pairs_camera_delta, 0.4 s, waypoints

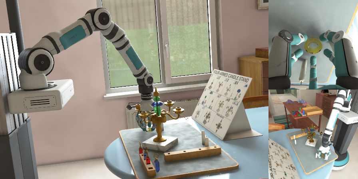R 78 197 1780, 8 98 17, 67 -18 72, 57, tips 0 -37 146, 35 -11 147, 21 30 147, -21 30 147, -34 -11 147. Base. Camera 543, -9 -98 -17

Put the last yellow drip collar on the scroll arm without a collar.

position x=+1 y=+11 z=+2 rotation rx=+0.1 ry=+0.0 rz=-0.1 grip=-4 thumb thumb_x=+0 thumb_y=+3 thumb_z=+0 index index_x=-4 index_y=+0 index_z=+0 middle middle_x=-2 middle_y=-3 middle_z=+0 ring ring_x=+2 ring_y=-3 ring_z=+0 little little_x=+3 little_y=+1 little_z=+0 | base forward=+0 left=+0 turn_left=+0.0
